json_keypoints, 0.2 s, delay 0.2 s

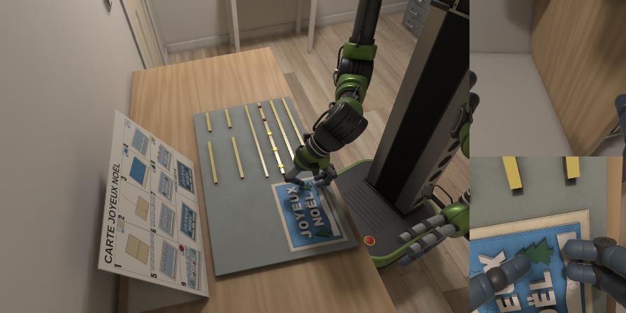R 496 76 27, -4 2 -100, -92 38 4, 28, tips 0 -23 129, 12 22 130, -12 22 131. L 492 371 144, 94 -5 -34, -34 2 -94, 126, tips 0 75 145, 12 -74 147, -12 -74 147. Base. Camera 869 469 776, -25 -61 -76, -88 47 -9
{"right": {"points": [500.5, 73.8, 146.9, 518.2, 66.8, 26.0, 473.7, 85.3, 28.1], "thumb": [0.0, -23.2, 129.2], "index": [11.5, 21.9, 130.2], "middle": [-11.5, 22.5, 130.7]}, "left": {"points": [379.4, 376.5, 184.8, 467.0, 371.7, 75.0, 517.0, 369.5, 212.2], "thumb": [0.0, 75.1, 145.4], "index": [11.5, -74.1, 146.5], "middle": [-11.5, -74.1, 146.5]}, "base": [0.0, 0.0, 0.000]}

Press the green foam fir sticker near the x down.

{"right": {"points": [497.9, 75.7, 137.1, 508.6, 70.9, 15.3, 464.5, 89.3, 20.1], "thumb": [0.0, -23.2, 129.1], "index": [11.5, 21.4, 130.1], "middle": [-11.5, 22.6, 130.6]}, "left": {"points": [379.5, 376.6, 184.7, 467.0, 371.9, 74.9, 517.1, 369.6, 212.1], "thumb": [0.0, 75.0, 145.5]}, "base": [0.1, 0.1, 0.000]}
